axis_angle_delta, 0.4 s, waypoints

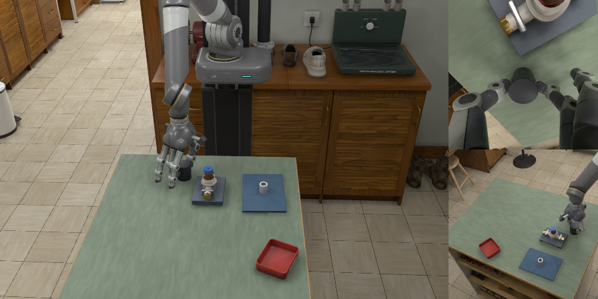R 515 -117 45, 0 0 -100, 84 -54 0, 44, tips 0 -35 175, 30 94 176, 0 32 178, -30 95 176. Camera 1872 132 996, -84 -7 -54, -6 100 -2

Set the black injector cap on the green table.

position: 0.0 0.0 0.1; rotation: 0.01 0.02 -1.00 0.5; gripper: 4.6; thumb: 0.0 -0.2 0.0; index: 0.0 0.0 0.0; middle: 0.0 0.2 0.0; ring: 0.0 0.1 0.0
